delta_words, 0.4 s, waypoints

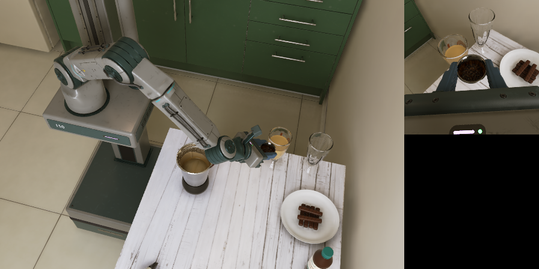R 213 1036 691, 71 57 40, 49 0 -87, 45. Camera 1259, 0 81 59, 100 0 0

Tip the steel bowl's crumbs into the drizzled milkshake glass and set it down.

R right 20 down 5 away 16 tipnear 8 ccw 1 tipright 3 close 10
